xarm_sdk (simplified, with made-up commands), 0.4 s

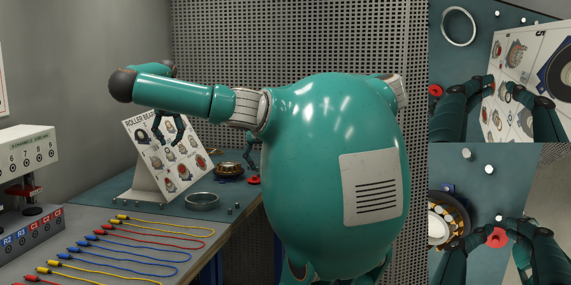R 408 12 49, 0 1 -100, -50 -87 -1, 19, tips 0 -19 146, 12 17 146, -12 18 147. L 414 341 180, 0 1 -100, 54 84 1, 20, tips 0 19 146, 12 -17 147, -12 -18 147. Base. Camera -1209 794 577, 91 -34 -24, -36 -93 -3
right.set_servo_cartesian([408.4, 11.5, 49.1, -179.5, 0.3, -29.9])
right.set_gripper_position(130)
right.move_thumb(0.0, -18.7, 145.6)
right.move_index(11.5, 17.4, 146.3)
right.move_middle(-11.5, 18.0, 146.9)
left.set_servo_cartesian([414.1, 340.7, 179.8, 179.5, 0.0, 147.3])
left.set_gripper_position(133)
left.move_thumb(0.0, 19.0, 145.8)
left.move_index(11.5, -17.3, 146.7)
left.move_middle(-11.5, -18.1, 146.5)
base.move(0.0, 0.0, 0.0)

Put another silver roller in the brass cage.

right.set_servo_cartesian([419.3, 10.2, 37.2, -179.7, -0.4, -29.9])
right.set_gripper_position(133)
right.move_thumb(0.0, -18.8, 145.5)
right.move_index(11.5, 18.3, 146.2)
right.move_middle(-11.5, 18.5, 146.3)
left.set_gripper_position(134)
left.move_index(11.5, -17.7, 146.8)
left.move_middle(-11.5, -18.5, 146.5)
